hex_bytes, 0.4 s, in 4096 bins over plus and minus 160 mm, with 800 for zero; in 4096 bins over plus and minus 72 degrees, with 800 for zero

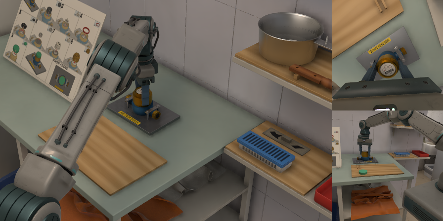R -57 918 1408, 0 100 -1, -30 1 95, 59. Base. Camera 1786, 1 57 82, 100 -2 0

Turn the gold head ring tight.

7FE7F58038008039938BB800800800
